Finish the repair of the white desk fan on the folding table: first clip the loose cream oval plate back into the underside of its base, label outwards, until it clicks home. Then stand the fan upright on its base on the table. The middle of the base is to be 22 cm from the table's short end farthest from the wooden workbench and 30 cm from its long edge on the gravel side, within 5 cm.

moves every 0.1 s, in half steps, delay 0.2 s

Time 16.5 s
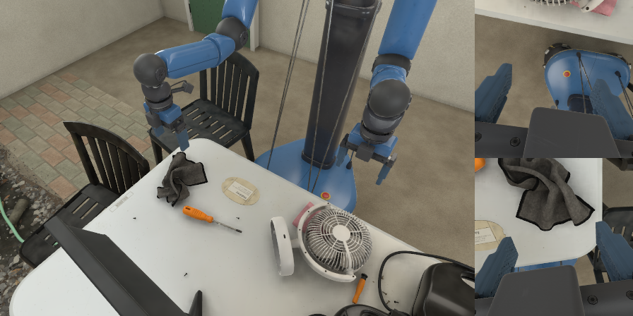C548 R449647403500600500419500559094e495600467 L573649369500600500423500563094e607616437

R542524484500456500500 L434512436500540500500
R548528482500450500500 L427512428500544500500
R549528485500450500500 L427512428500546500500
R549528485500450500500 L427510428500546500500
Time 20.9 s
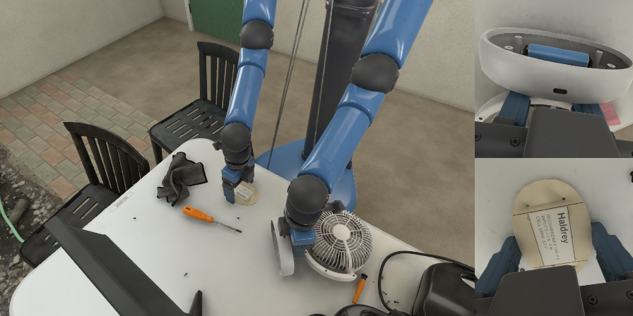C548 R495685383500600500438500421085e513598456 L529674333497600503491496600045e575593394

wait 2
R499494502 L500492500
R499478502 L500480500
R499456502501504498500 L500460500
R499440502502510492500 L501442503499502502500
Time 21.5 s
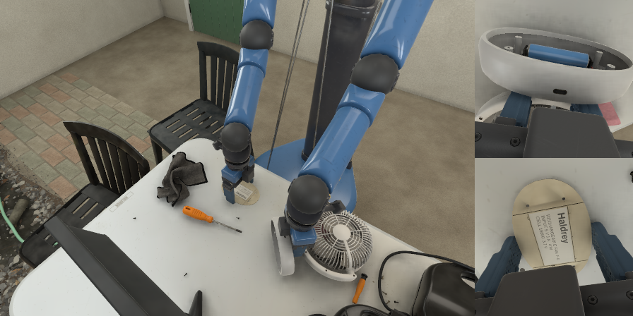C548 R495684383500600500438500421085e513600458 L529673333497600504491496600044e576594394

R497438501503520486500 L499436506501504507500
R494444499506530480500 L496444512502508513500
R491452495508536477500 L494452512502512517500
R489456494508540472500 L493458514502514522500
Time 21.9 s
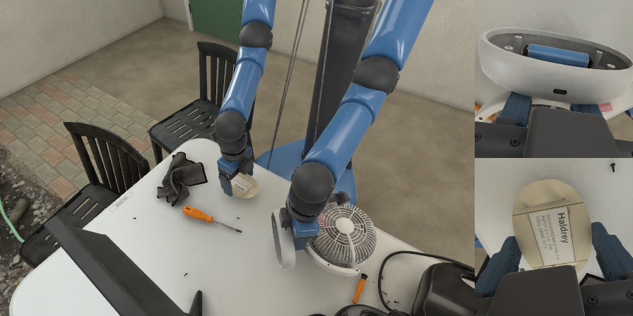C548 R495672384507600501430506429085e511600458 L529662334493600504493496600043e579598398

R491458495508542472500 L491462518503514524500
R491456495508542472500 L492462520504516527500
R490456497506542471500 L493462521503518529500
R489454494506542471500 L492462523503518529500
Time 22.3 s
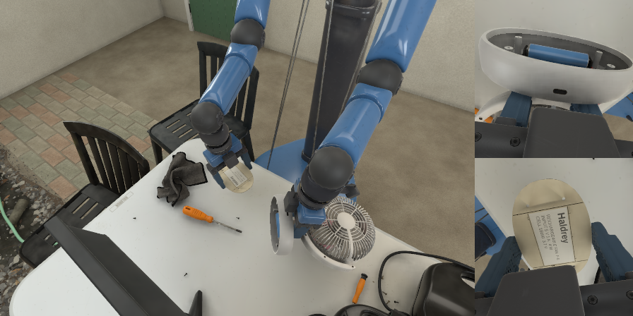C548 R493663382528596502415525454085e504596455 L527653337476597507505494600043e584602401

R489456494508542472500 L492464520504516527500
R489456492508542472500 L492464520504516527500
R489456492506542471500 L492462520504516527500
R489454492506542471500 L493462521502516526500
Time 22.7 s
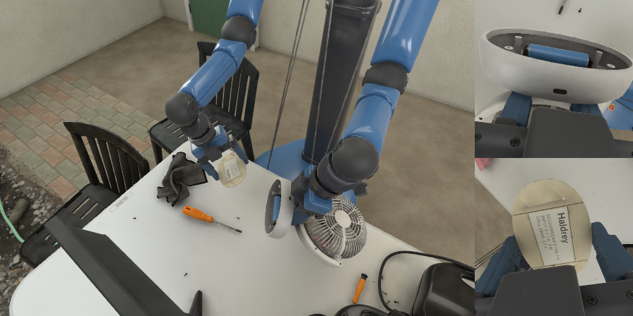C548 R490653381547588494412546484085e498594456 L525646342457589514519494598043e589605403

R488456494506542471500 L495462522501516528500
R489456492506540471500 L495462522503516529500
R490462493506534476500 L495466518504514522500
R491472495504524484500 L496476512502510514500
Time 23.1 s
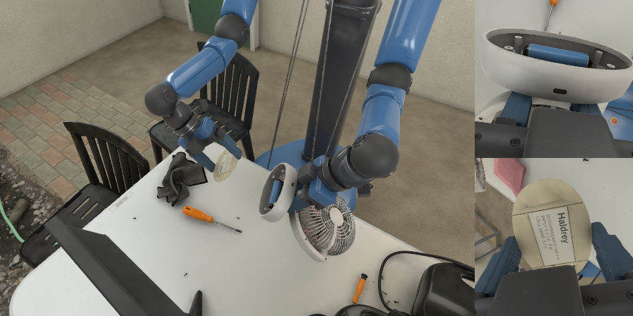C548 R488643379561577481424564514085e493594459 L523638346441577522533498595043e593606405

R495484497503514490500 L498486508500506509500
hold
hold
hold
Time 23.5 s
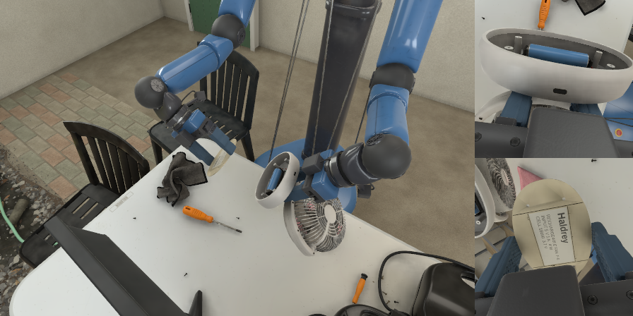C548 R486638378565571473435571527085e492595460 L523634349435570527539501592043e593606405

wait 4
R512488490
R525474477
R540458458497502501500
R551448445
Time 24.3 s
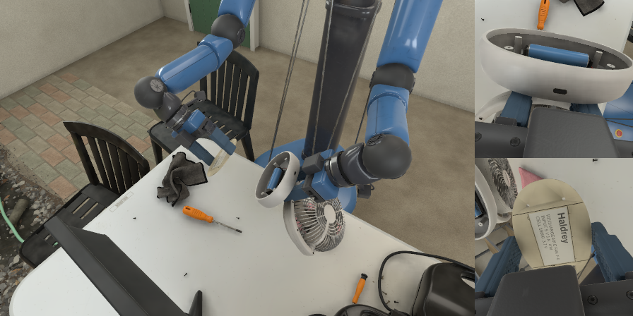C548 R488637376565571473435571527085e493594459 L523634349435571527539500592043e593606405

R556444441
R557444442
R556452446
R552464453498502499500
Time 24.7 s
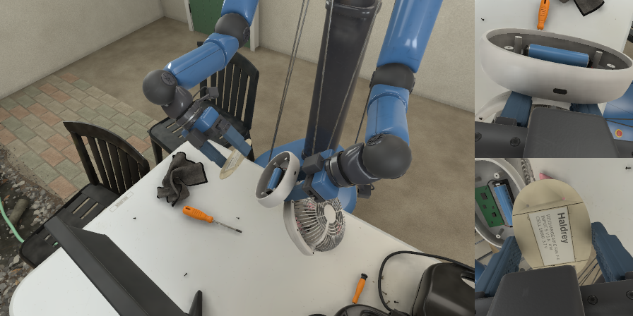C548 R499626364565571472435571527085e497590451 L523634349435571527539500592043e593606405

R549484462
R547504475
R538514484
R526516489
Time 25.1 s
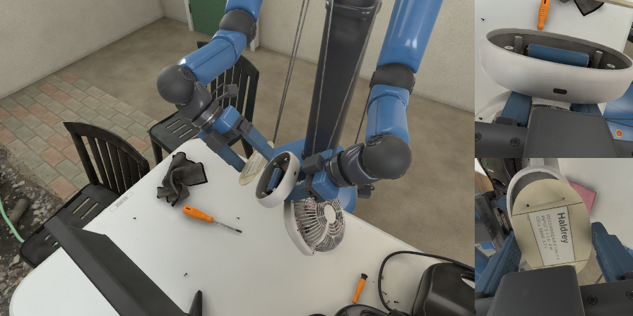C548 R510620354565570471435571527085e501586446 L523634349435571527539500592043e593606405

R520514492
R513512496
R510508498
R507506499
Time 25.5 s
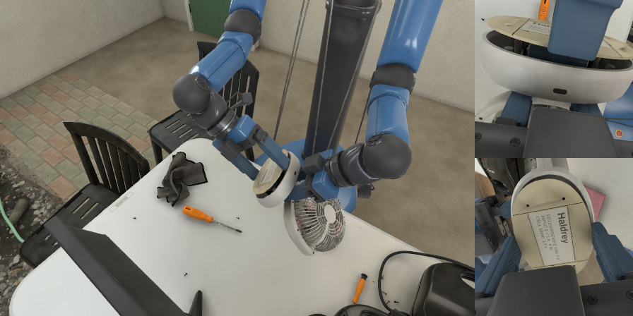C548 R516623352565570471435571527085e503586445 L523634349435571527539500592043e593606405

hold
hold
hold
R502500501499500502510
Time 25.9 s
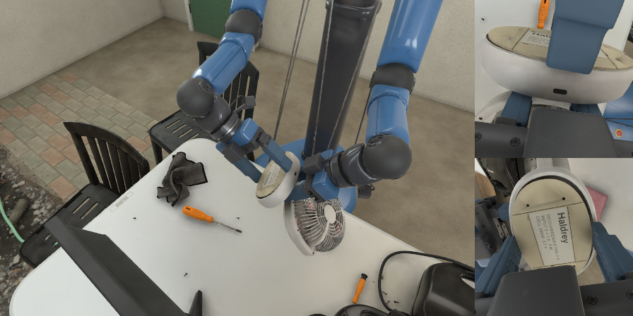C548 R517625352565570471435571527085e504586445 L523634349435571527539500592043e593606405

hold
L500496500
R503500499500500500500
hold
hold
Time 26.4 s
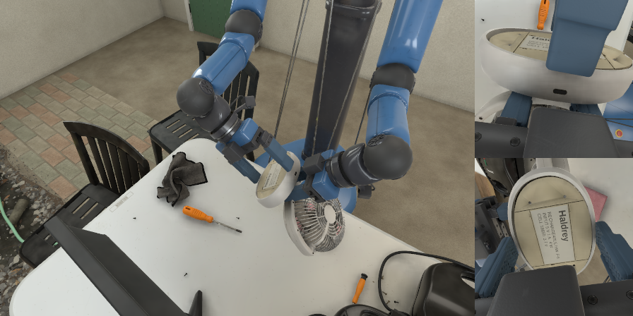C548 R517625352565570471435571527094e504586445 L523634349434570527539500592043e593606405

R499498502
R495494504
R493492505500500500460
R494494503500500500460
R499498502500500500460
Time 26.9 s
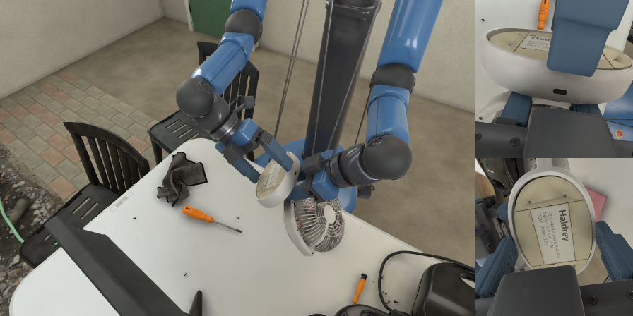C548 R516624352565570471435571527094e503586445 L523634349435571527539500592043e593606405

R500498500500500500460
R502498501500500500470
hold
R501500503
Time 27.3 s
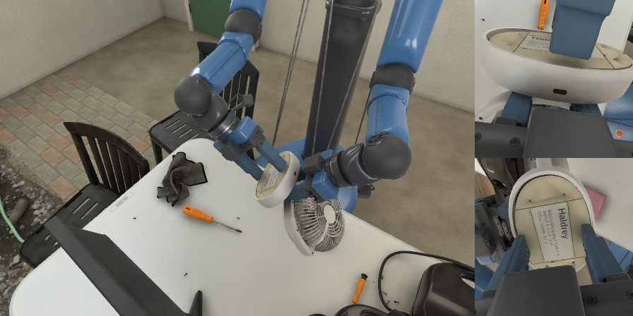C548 R515624352565570471435571527054e503586445 L523634349435571527539500592043e593606405

R499500502
hold
hold
R504502500
R508506497
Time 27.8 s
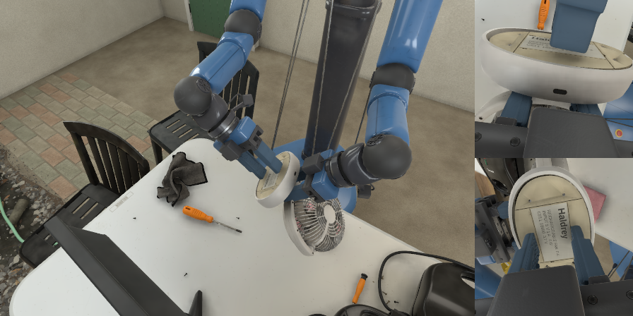C548 R515624352565570471435571527040e503586445 L523634349435571527539500592043e593606405

R508508497
R508506497
R505504498
R502500496
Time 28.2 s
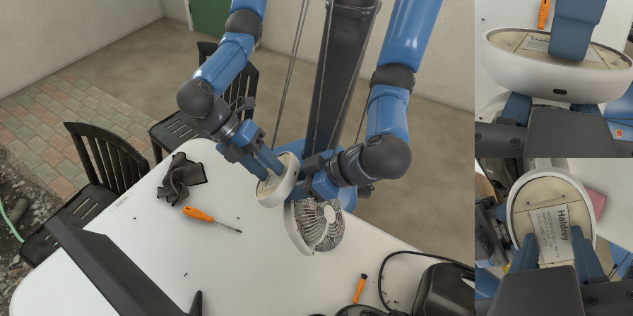C548 R517625351565570471435571527040e504586445 L523634348435571527539500592043e593606405

R500500496
hold
hold
hold
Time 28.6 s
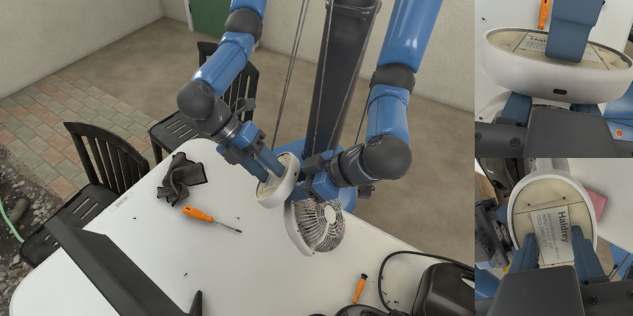C548 R517626351565570471435572527040e504585444 L523634348435571527539500592043e593606405

R503504499 L501496503500500500500
R508506497
R513512498
R518518496
R522522496 L495492504
R524524497
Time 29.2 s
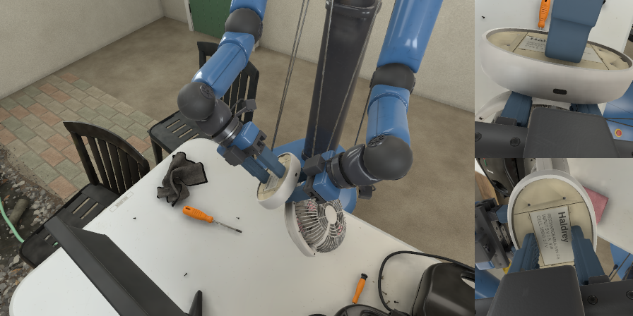C548 R518626350566570471435572526040e504585443 L524635348435571527538500592043e594606405

R526524498
R526524498
hold
R521518499
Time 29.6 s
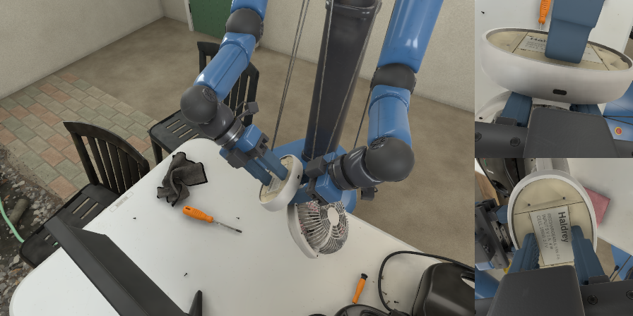C548 R519627350566569471436572526040e504585443 L525636348436572526538500593043e594606405

R507506504
R495492509
R485482512
R479476514
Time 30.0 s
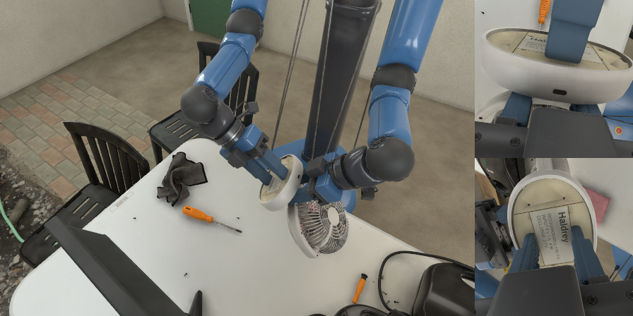C548 R518627350566569471436572526040e504585444 L524635348435571527538500592043e594606405

R482480509
hold
R499498502
hold
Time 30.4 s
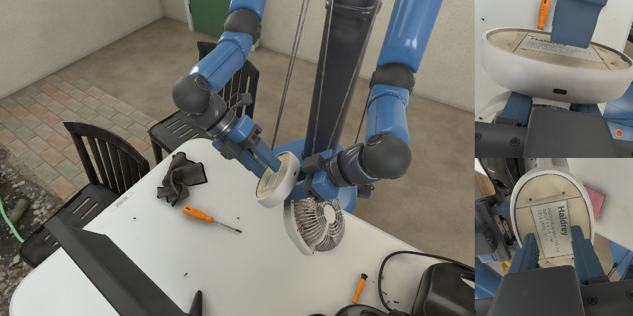C548 R514623352565570471435571527040e503586445 L523634349435571527539500592042e593606405

hold
R488486505
R477472510499500502540
R460454511495502504540
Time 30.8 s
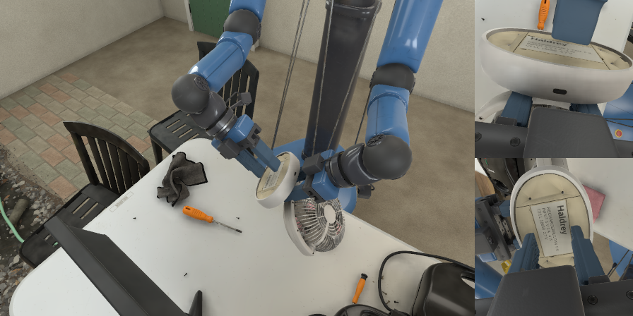C548 R514623353565570471435571527040e502586445 L523634349435571527539500592042e593606405

R446438508489504508540 L499496502502498501500
R431420498477508517540 L491498509509492500500
R423408487468510526540 L482500518520486501500
R420404485465512529531 L469500529532476503500
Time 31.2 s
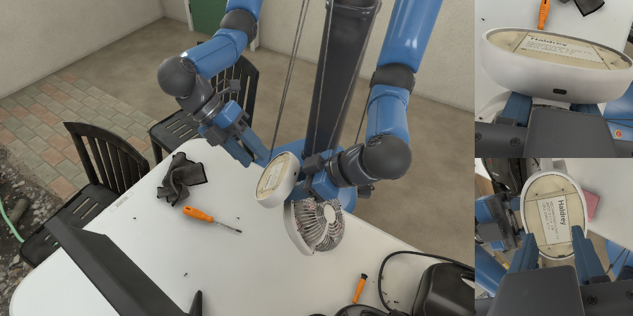C548 R504611354561571465432569524055e498587447 L522634349434570527537499593042e593606405

R422404484463514528500 L461500536541468503500
R429406490466512527500 L460500538546468504500
R436410498469512524500 L464498535548468503500
R442414503473512522500 L466498534549470501500
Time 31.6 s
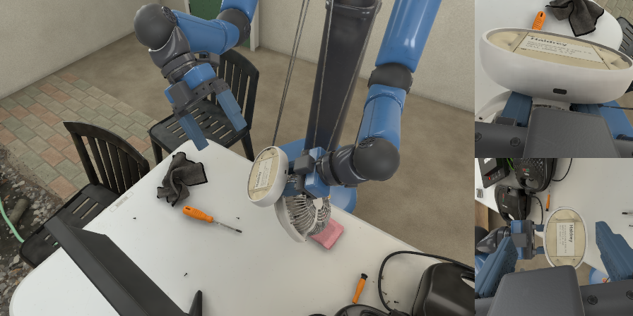C548 R487591351541570441420559514094e494586449 L515634355427561531519475595042e593608409

R449418507475512521500 L469498533550472499500
R456424511478510520500 L470498532550472499500
R463434515479508518500 L473498531552472500500
R469444520482508518500 L475500530553474498500
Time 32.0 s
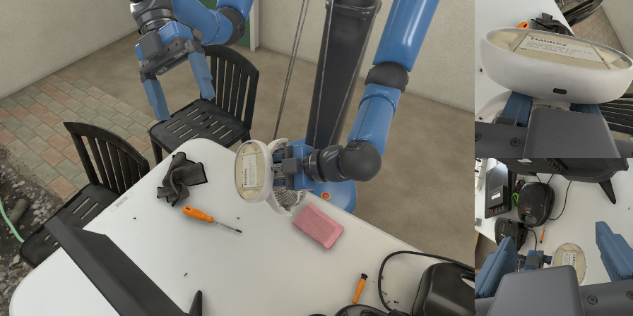C548 R474572351524561425412546510094e491586450 L507634362419548534498441580042e594610413

R476452524484508517500 L477500526553476498500
R483460525485508515500 L479500527553478498500
R487468525488506514500 L482502527554478497500
R495478527491504513500 L483502523554478497500
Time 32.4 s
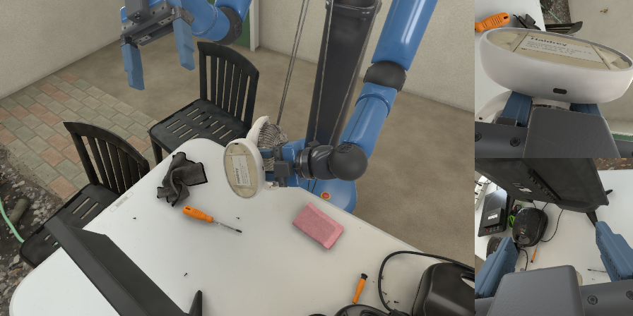C548 R468560356511553416407536510094e490587452 L501635369413535534484414549042e595611418

R501488528494504512500 L483502523554480497500
R507498531494504511500 L486504522554482497500
R513508532497502510500 L487504520555482495500
R519516533500500509500 L490506519556482496500
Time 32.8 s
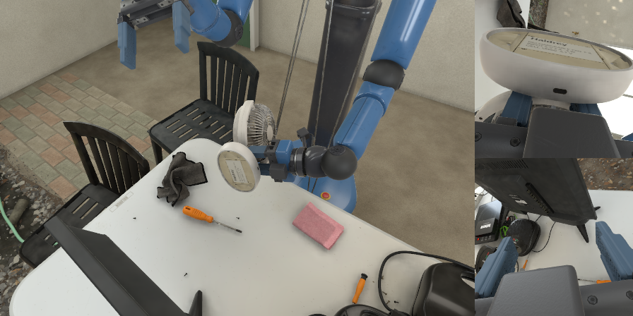C548 R467556362503548413404527512094e492591456 L497636374408524532477403507042e596613422

R524524533503500508500 L492508516556484497500
R527532534504500505500 L492510516556484496500
R533540535507498504500 L493510514556484496500
R537546537507498504500 L494512515556484496500
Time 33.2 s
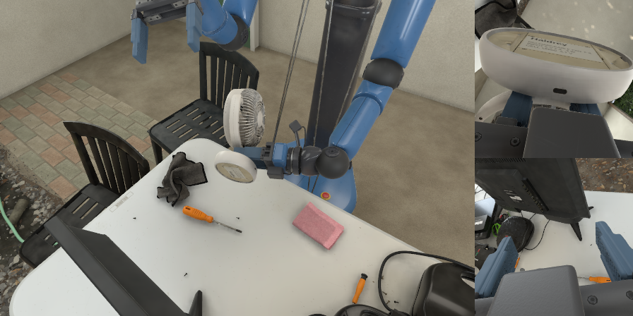C548 R471561369499549413403521512094e496597461 L495638377405515527475410464042e597614425

R540550541509496505500 L497514514555486495500
R542554545512496504500 L498514512556486497500
R544556546512496502500 L499516511556486497500
R547558547512494502500 L501520512556488496500
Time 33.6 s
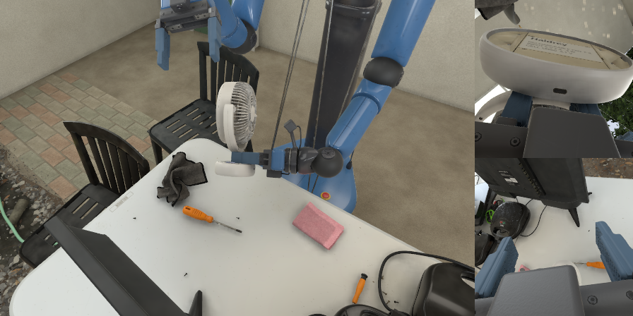C548 R479571377500554416402517511094e503605470 L494641380403509521479435427042e599615429

R548560550513494500500 L501520512556488496500
R543560543513494500500 L502520510556486497500
R535558532511496501500 L504520509551488497500
R527554514508496502500 L503518506539492498500
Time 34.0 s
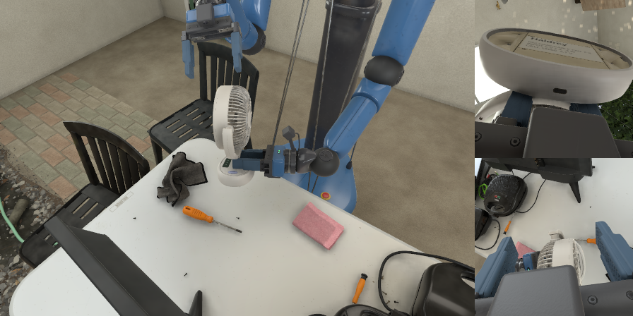C548 R489584388502562421402515510094e511611480 L493646382401504513486473405042e601615432

R519550499506498501500 L503510504525494500500
R510548485 L501504503512498499500
R505546478 L500500500504500500500
R502544474
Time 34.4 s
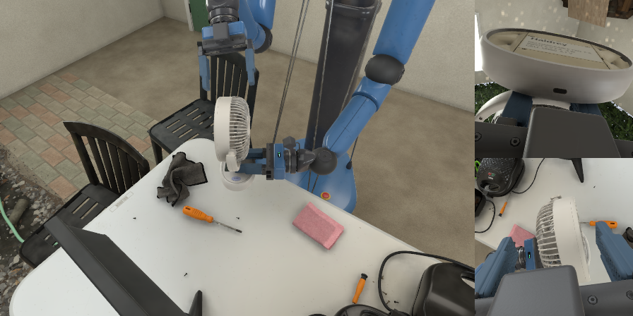C548 R494596390503566425401514508094e516613487 L494650384400503508492499400042e602616434

R500542475
R501532480
R502520488
R501508494
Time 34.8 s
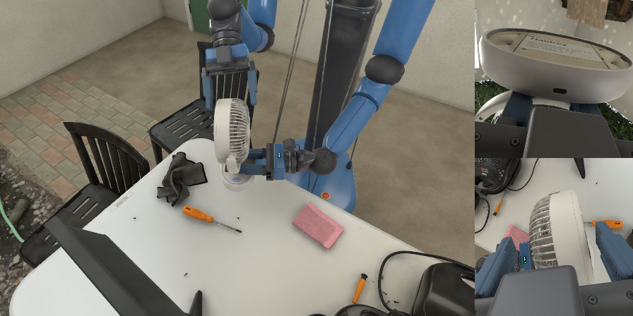C548 R494606384503566425401514508094e517614488 L494650384400503508492501400042e601616433

hold
hold
hold
hold
hold
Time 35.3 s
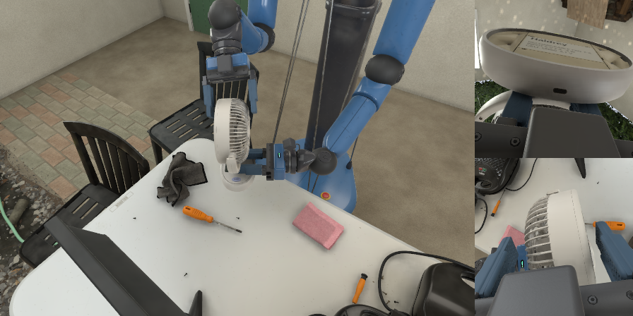C548 R494608383503566425401514508094e517614489 L494650384400503508492500400042e601616433

R500498500
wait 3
R500502500 L502502501
R500514500e498514499 L502512501e502514501
R501530503e498532499 L500528500e502532501
R501544503e500542500 L500542500e500542500
